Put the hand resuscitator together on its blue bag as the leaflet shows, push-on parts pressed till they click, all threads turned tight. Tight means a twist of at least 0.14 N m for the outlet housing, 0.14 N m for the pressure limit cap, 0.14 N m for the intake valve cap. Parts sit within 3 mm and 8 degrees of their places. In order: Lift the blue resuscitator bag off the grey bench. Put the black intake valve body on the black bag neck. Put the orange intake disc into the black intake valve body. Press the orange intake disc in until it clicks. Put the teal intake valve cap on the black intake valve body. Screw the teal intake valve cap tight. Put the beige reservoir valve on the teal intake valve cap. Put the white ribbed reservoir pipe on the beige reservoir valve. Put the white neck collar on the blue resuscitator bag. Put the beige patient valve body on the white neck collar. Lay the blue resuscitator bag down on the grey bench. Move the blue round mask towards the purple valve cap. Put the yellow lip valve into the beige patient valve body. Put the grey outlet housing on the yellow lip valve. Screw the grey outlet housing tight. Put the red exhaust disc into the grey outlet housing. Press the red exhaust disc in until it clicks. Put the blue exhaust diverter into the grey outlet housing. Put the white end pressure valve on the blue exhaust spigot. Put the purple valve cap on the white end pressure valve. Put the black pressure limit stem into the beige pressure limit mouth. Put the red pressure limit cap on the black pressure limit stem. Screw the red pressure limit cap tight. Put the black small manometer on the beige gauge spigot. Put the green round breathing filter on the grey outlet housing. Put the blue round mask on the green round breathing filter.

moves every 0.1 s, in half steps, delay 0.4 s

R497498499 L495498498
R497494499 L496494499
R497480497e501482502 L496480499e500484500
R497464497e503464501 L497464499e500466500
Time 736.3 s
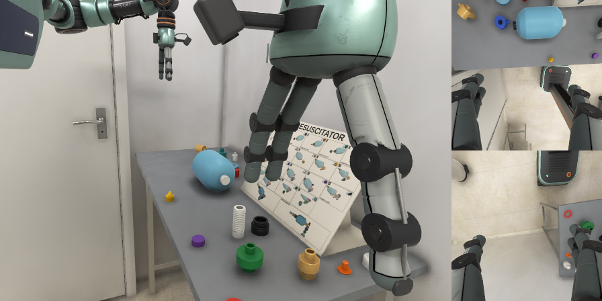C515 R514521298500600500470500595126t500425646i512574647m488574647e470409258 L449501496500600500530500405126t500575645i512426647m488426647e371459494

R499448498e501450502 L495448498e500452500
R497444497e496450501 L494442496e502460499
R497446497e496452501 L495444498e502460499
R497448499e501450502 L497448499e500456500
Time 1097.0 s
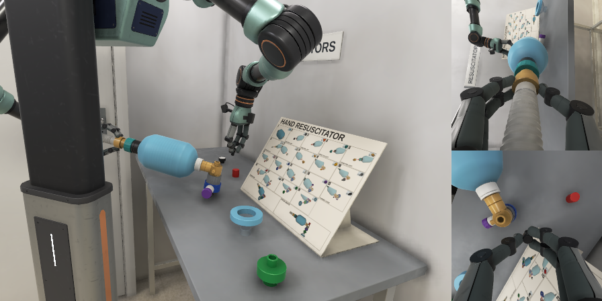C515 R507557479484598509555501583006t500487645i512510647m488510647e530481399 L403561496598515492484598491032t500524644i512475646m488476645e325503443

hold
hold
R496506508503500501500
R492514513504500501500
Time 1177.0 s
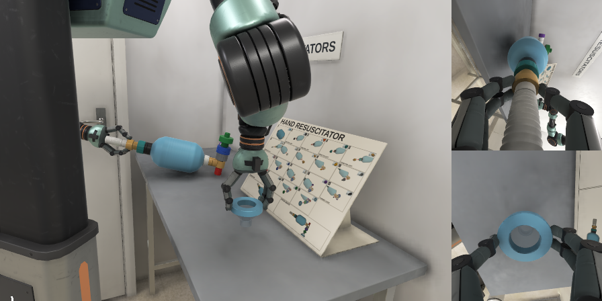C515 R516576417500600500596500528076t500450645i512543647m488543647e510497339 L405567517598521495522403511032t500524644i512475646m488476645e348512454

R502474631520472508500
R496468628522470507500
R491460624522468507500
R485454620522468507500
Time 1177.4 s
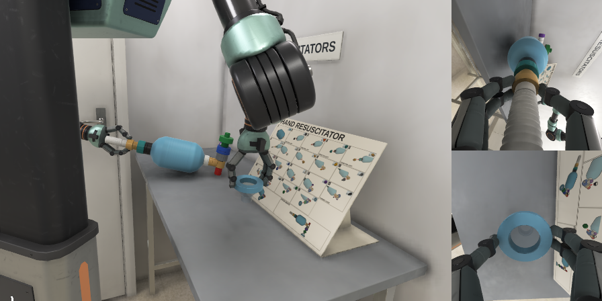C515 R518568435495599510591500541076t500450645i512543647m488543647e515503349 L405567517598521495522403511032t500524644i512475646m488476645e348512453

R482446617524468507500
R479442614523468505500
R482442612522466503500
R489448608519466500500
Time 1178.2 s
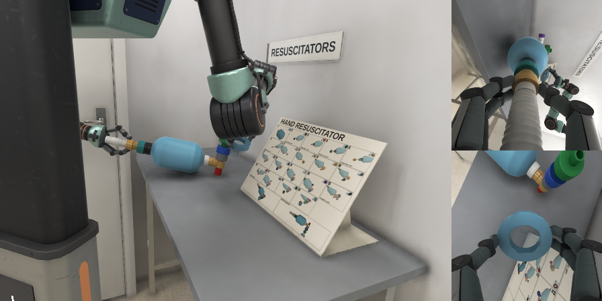C515 R513550487477592532564490576076t500450645i512543647m488543647e506518391 L405567518598521495522403511032t500524644i512475646m488476645e348512453

R533474592486452484500
R522458579485448486500
R509448567485446486500
R502446548486452490500
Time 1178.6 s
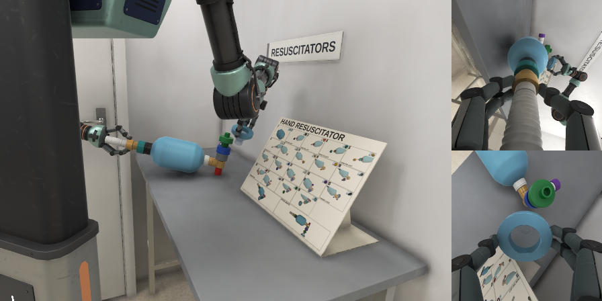C515 R518546509476594524540487591076t500450645i512543647m488543647e506512419 L405567518598521495522403511032t500524644i512475646m488476645e348512453

R497456529489464493500
R500474511494480496500
hold
R500498494
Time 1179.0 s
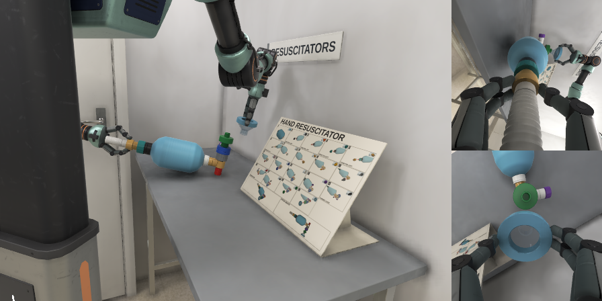C515 R522538525479598505503496600076t500450645i512543647m488543647e508494445 L405567518598521495522403511032t500524644i512475646m488476645e348512453

hold
hold
R478502497
R453506498498500501500
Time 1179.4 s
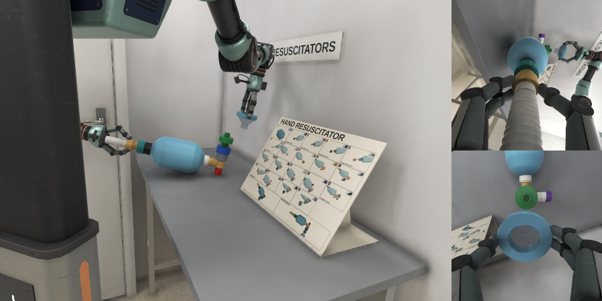C515 R522534528481598498490500600076t500450645i512543647m488543647e507484454 L405567518598521494522403511032t500524644i512475646m488476645e348512453

R434510498496498501500
R434512498
R450512496498500501500
R469510496
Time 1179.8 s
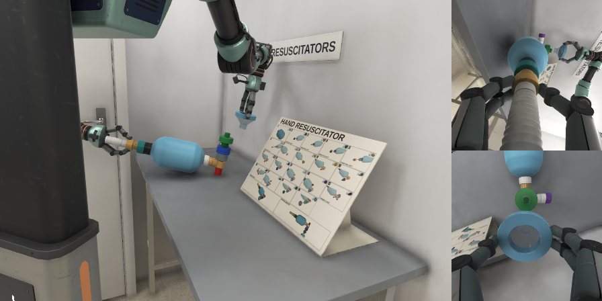C515 R519535528481598498491500600076t500450645i512543647m488543647e506485453 L405567518598521495522403511032t500524644i512475646m488476645e348512453

R489504498
hold
hold
hold
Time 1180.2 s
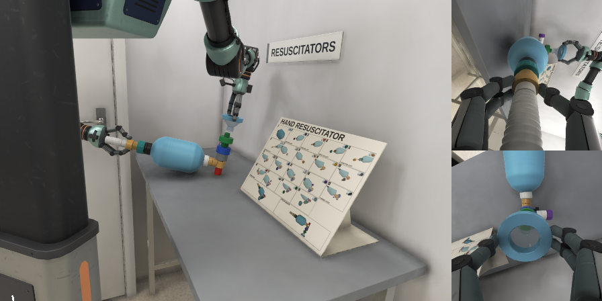C515 R507537528481598496490502599076t500450645i512543647m488543647e499488453 L405567518598521494522403511032t500524644i512475646m488476645e348512453

hold
hold
R502496495
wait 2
R501496496
hold
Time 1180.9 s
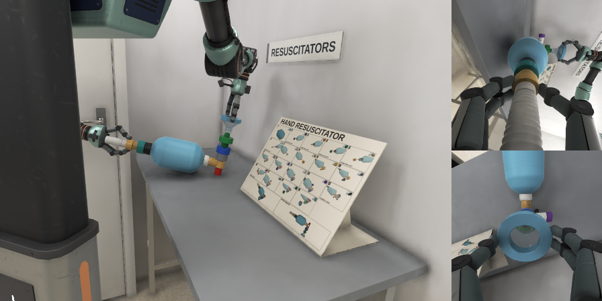C515 R506538528481598496490502599076t500450645i512543647m488543647e498488453 L405567518598521495522403511032t500524644i512475646m488476645e348512453

R501498496t500519499i500487499m500487499
R501502496t500534495i500476496m500476496
R499504496t500549486i500464491m500464491
R499508496t500549486i500463491m500463491
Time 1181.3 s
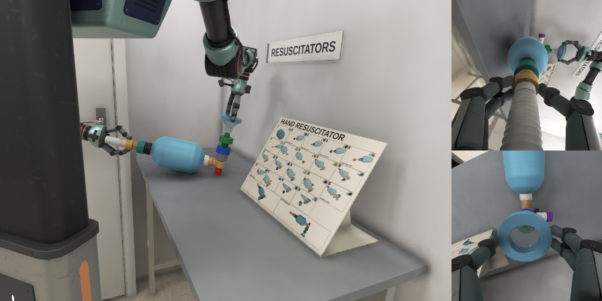C515 R507538528481598496490502599076t500450645i512543647m488543647e498489453 L405567518598521494522403511032t500524644i512475646m488476645e348512453

R499508496t500549485i500462490m500462490
R499508496
R499508496t500548486
R499510496
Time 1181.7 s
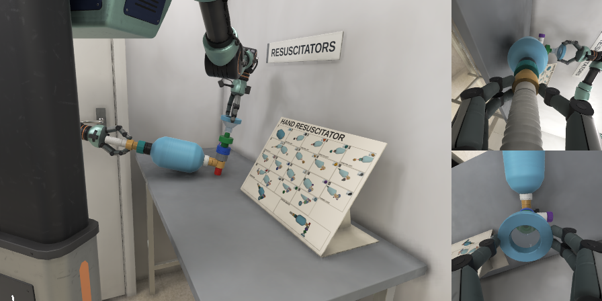C515 R506539528481598496490502599074t500452645i512543646m488543646e498489453 L405567518598521494522403511032t500524644i512475646m488476645e348512453

R499510496
R499508496
R496508495
R497508497
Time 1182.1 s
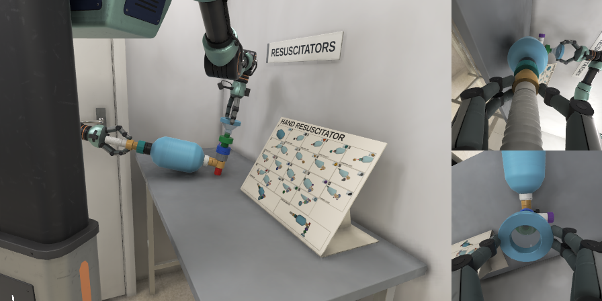C515 R506541528481598496490502599074t500452645i512543646m488543646e498489453 L405567518598521494522403511032t500524644i512475646m488476645e348512453

R499508496
R499510496
R499514496
R497518497
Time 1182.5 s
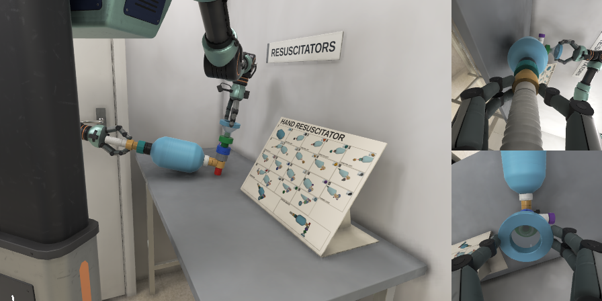C515 R505543528481598496490502599074t500452645i512543646m488543646e497490453 L405567518598521494522403511032t500524644i512475646m488476645e348512453

R496522495
R496526495
R494528496t500547486i500460490m500460490
R494528494
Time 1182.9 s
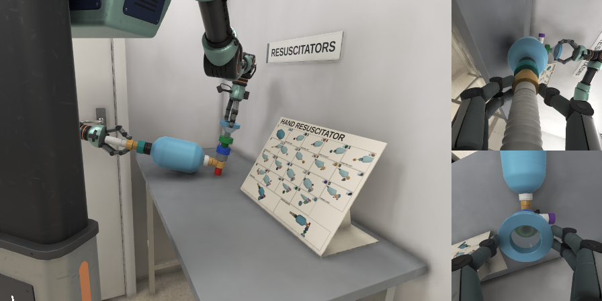C515 R505544528481598496490502599074t500452645i512543646m488543646e497489453 L405567517598521495522403511032t500524644i512475646m488476645e348512453

hold
R495528493
hold
hold
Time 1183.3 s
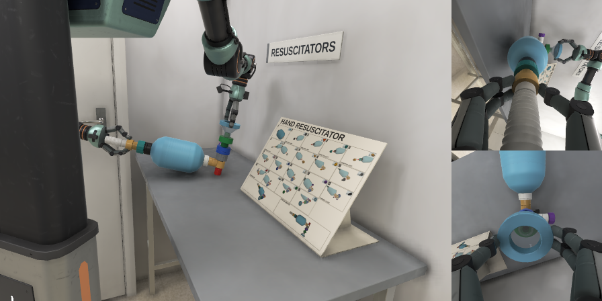C515 R505544528481598496490502599074t500452645i512543646m488543646e497488453 L405567517598521495522403511032t500524644i512475646m488476645e348512453

R499516492
R504502492
R513484495
R527468497
R551456499
R570458499
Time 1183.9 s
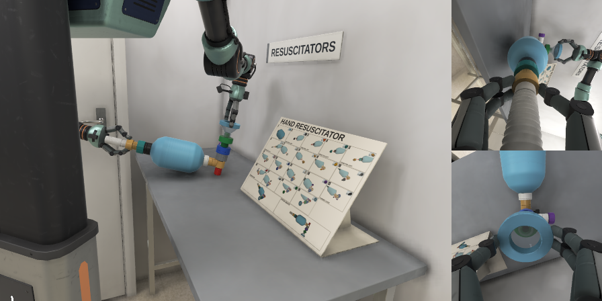C515 R505544528481598496490502599074t500452644i512543646m488543646e497488453 L405567517598521495522403511032t500524644i512475646m488476645e348512453

R566468500
R551478499
R527488499
hold
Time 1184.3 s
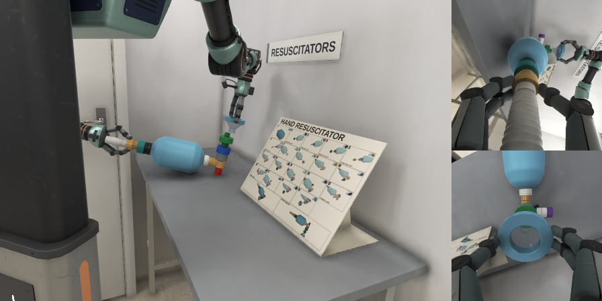C515 R512538529481598496490502599074t500452644i512543646m488543647e500487454 L405567518598521494522403511032t500524644i512475646m488476645e348512453

R501498497
Li500534484m500530488
hold
R496498495
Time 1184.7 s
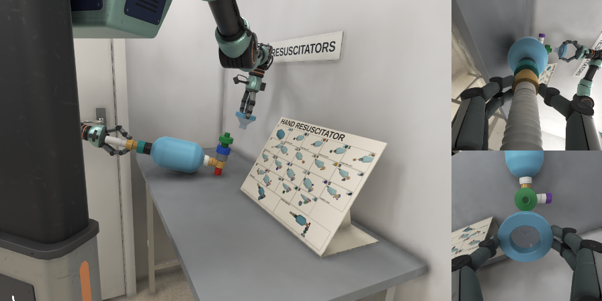C515 R521535529480598496490502599074t500452644i512543646m488543647e507482456 L405567518598521495522403511032t500524644i512475646m488476645e348512453

R476500493
R455504493501500497500
R440510492
R435512491501500497500
R452510491502500499500
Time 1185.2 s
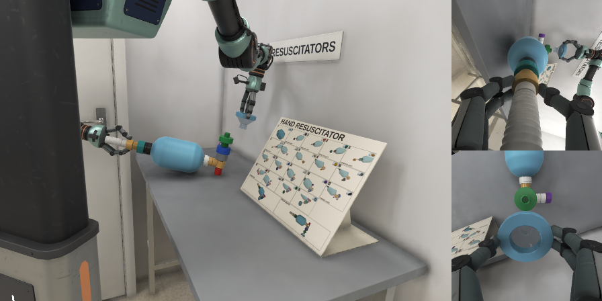C515 R521535529481598496490502599074t500452644i512543646m488543647e507482456 L405567518598521494522403511032t500524644i512475646m488476646e348512453

R469510492
hold
R497500497
hold
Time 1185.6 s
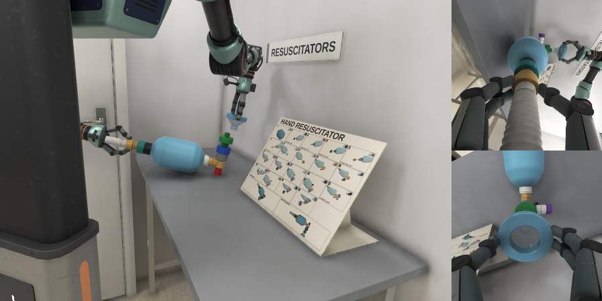C515 R510537528482598497490502600074t500452644i512543646m488543647e500488453 L405567518598521494522403511032t500524644i512475646m488476646e348512453

hold
hold
R501502497
R501504497
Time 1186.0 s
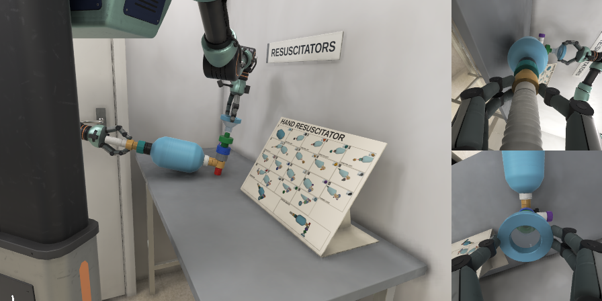C515 R506538528482598497490501600074t500452644i512543646m488543647e497490452 L405567518598521494522403511032t500524644i512475646m488476646e348512453

R501508497
R501508496
R499508496
R499508496
R499508496
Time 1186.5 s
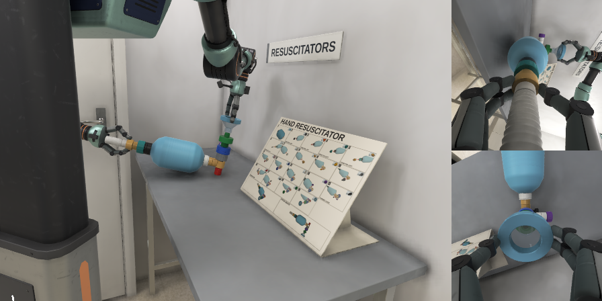C515 R506539528482598497490501600074t500452644i512543646m488543647e497490452 L405567518598521494522403511032t500524644i512475646m488476646e348512453

R499510496
R499510496
R499508496
R499508496
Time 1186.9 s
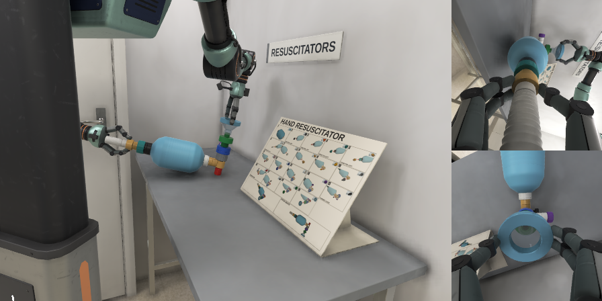C515 R506541528482598497490501600074t500452644i512543646m488543647e497490452 L405567518598521494522403511032t500524644i512475646m488476646e348512453

R499508496
R496510495
R496514495
R497520497
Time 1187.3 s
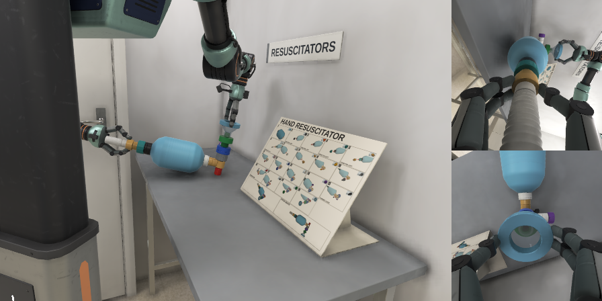C515 R505543528482598497490501600074t500452644i512543646m488543647e497490452 L405567518598521494522403511032t500524644i512475646m488476646e348512453

R497524497
R494526496
R494530494
hold
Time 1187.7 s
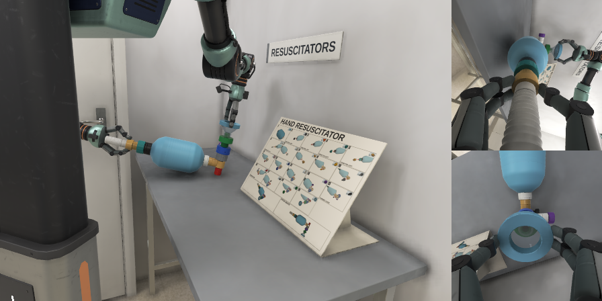C515 R505544528483598497490501600074t500452644i512543646m488543646e496490452 L405567517598521495522403511032t500524644i512475646m488476646e348512453

hold
R497518492
R502504493
R511488496
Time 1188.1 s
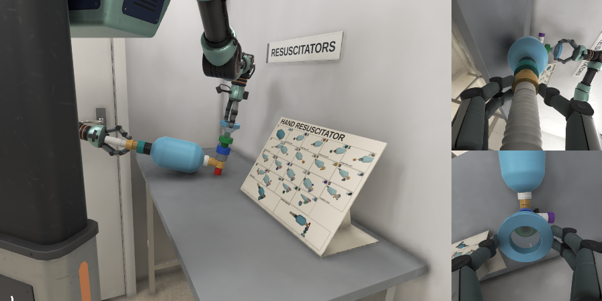C515 R505544528483598498490501600074t500452644i512543646m488543646e497489453 L405567517598521495522403511032t500524644i512475646m488476646e348512453

R527470499
R551456501
R570456501
R570466499
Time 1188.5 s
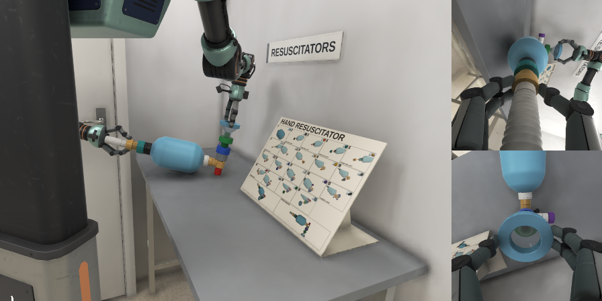C515 R505544528482598497490502599074t500452644i512543646m488543647e497490453 L405567517598521495522403511032t500524644i512475646m488476646e348512453

R552478498
R529488498
hold
hold
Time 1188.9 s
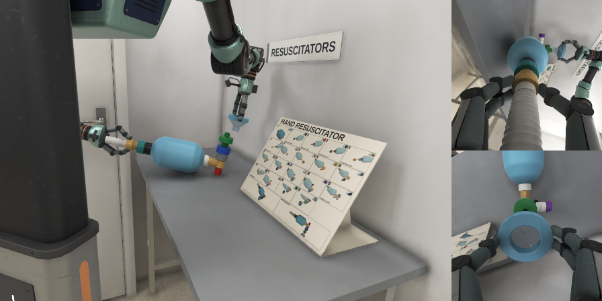C515 R516537529482598497490501600074t500452644i512543646m488543647e502487454 L405567518598521494522403511032t500524644i512475646m488476646e348512453

hold
hold
hold
hold
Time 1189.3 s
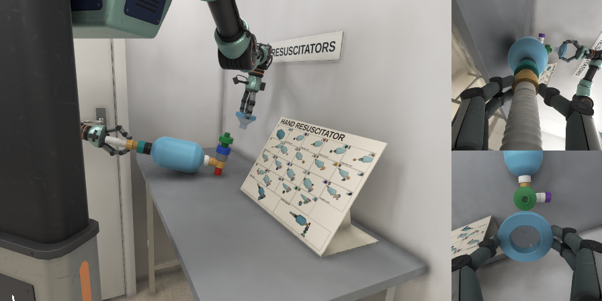C515 R521535530482598497490501600074t500452644i512543646m488543647e507483455 L405567518598521494522403511032t500524644i512475646m488476646e348512453

R499500496
hold
hold
hold
R478500493
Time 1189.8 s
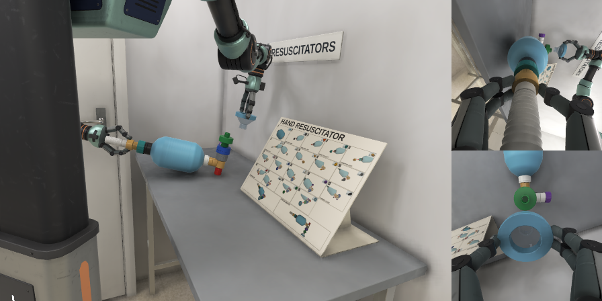C515 R521535529482598497490501600074t500452644i512543646m488543647e507483455 L405567517598521494522403511032t500524644i512475646m488476646e348512453

R455504493
R437508490
R438508492
R451510492
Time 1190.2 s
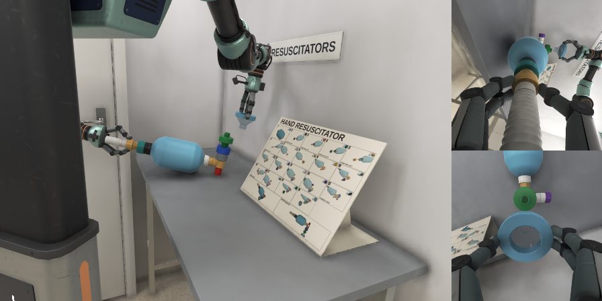C515 R521535529482598497490501600074t500452644i512543646m488543647e506483455 L405567518598521494522403511032t500524644i512475646m488476646e348512453

R472508493
R489506493
R499500496
hold
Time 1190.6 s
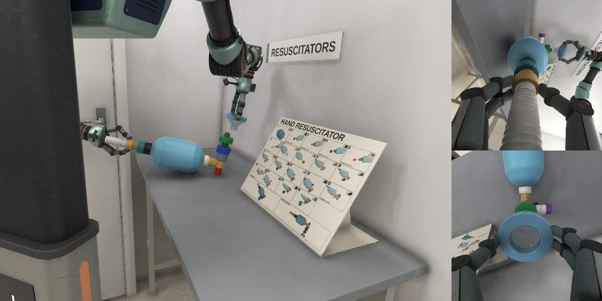C515 R510537528482598497490501600074t500452644i512543646m488543647e500488453 L405567518598521494522403511032t500524644i512475646m488476646e348512453

hold
hold
hold
R501496497
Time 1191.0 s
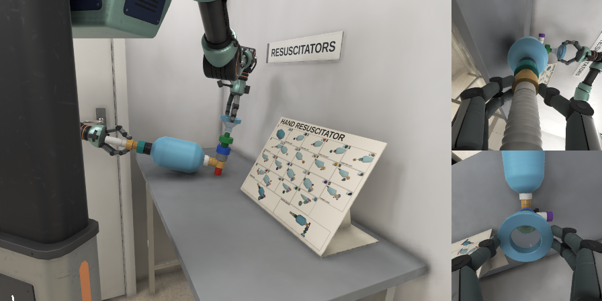C515 R506538528482598497490501600074t500452644i512543646m488543647e497490452 L405567518598521494522403511032t500524644i512475646m488476646e348512453

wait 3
R501500497
R501504497
R501506497
R501508496
R500510494
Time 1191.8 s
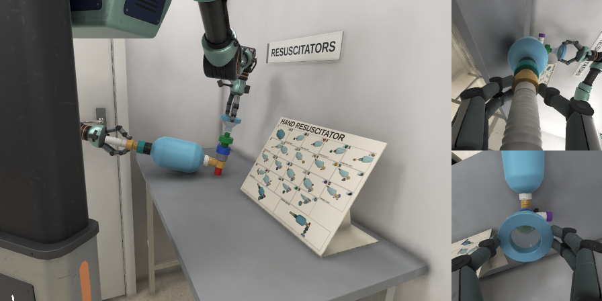C515 R506538528482598497490501600074t500452644i512543646m488543647e497490453 L405567518598521494522403511032t500524644i512475646m488476646e348512453

R498510494
R499508496
R499508496
R499508496
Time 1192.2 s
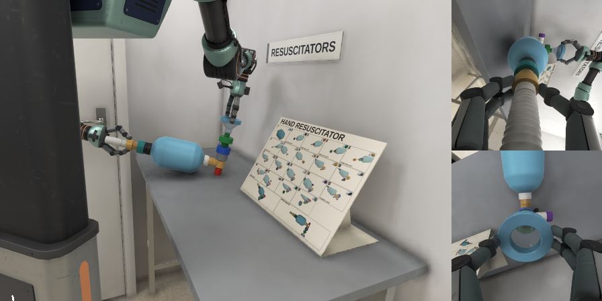C515 R506540528482598497490501600074t500452644i512543646m488543647e497490453 L405567518598521494522403511032t500524644i512475646m488476646e348512453

R499508496
R499508496
R499510496
R499510496
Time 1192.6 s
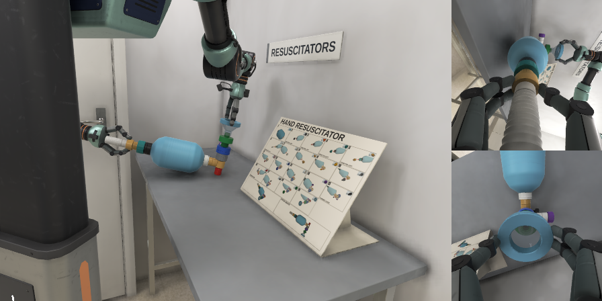C515 R506542528482598497490501600074t500452644i512543646m488543647e497490452 L405567518598521494522403511032t500524644i512475646m488476646e348512453

R497514497
R497518497
R496522495
R496526495
